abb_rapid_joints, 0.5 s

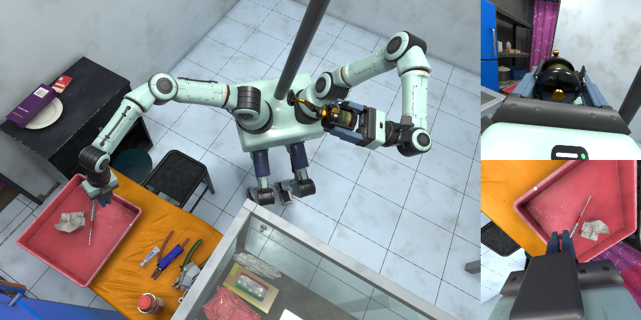R joints -73 -45 -96 65 -56 68 -68, 157 -729 131, 17 -19 -97, 44 -86 25, 9. L joints -9 6 9 95 77 96 78, 235 -28 511, -42 -88 21, -90 44 4, 76. Torso joints 153. Camera 632 -415 1158, -45 15 -88, 24 97 4
T_ROB_R: MoveAbsJ [-73.1,-44.8,-95.6,64.6,-56.3,67.7,-68.2], vmax, fine, tool0;
T_ROB_R: g_MoveTo 9.3;
T_ROB_L: MoveAbsJ [-9.5,6.4,9.0,95.2,76.7,96.5,78.1], vmax, fine, tool0;
T_ROB_L: g_MoveTo 76.4;
Set_torso [152.6];

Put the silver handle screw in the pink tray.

T_ROB_R: MoveAbsJ [-83.2,-52.7,-106.2,59.8,-64.5,62.5,-61.6], vmax, fine, tool0;
T_ROB_R: g_MoveTo 0.3;
T_ROB_L: MoveAbsJ [-9.5,6.4,9.0,95.3,77.0,96.5,78.1], vmax, fine, tool0;
T_ROB_L: g_MoveTo 37.0;
